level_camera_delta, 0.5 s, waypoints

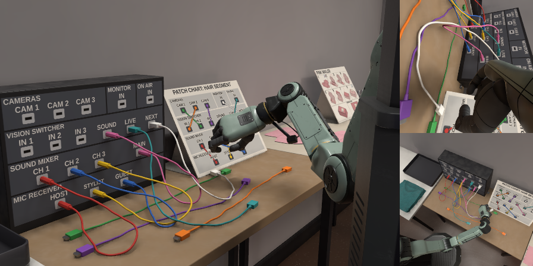R 71 327 1203, -33 71 63, -91 -6 -42, 14, tips 22 33 128, 23 80 130, 8 52 89, -13 48 80. Base. Camera 1205, 0 22 98, 100 0 0

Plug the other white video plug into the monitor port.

R492551520501502499501t500500500i499501500m500500500r500501500 B500500500
